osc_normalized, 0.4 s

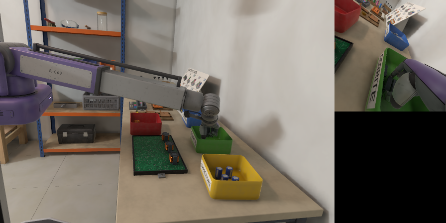R 798 -159 21, 0 0 -100, 53 85 0, 14, tips 15 24 121, 15 74 123, 7 32 70, -8 29 64, -17 31 56. Base. Camera 372 -958 417, 28 92 -28, 96 -28 6

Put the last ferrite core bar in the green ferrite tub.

[0.002, -0.004, -0.008, 0.000, 0.000, 0.000, 0.68, -0.031, -0.265, 0.134, -0.049, 0.310, 0.128, 0.000, 0.000, 0.000, 0.000, 0.000, 0.000, 0.000, 0.000, 0.000, 0.000, 0.000, 0.000]
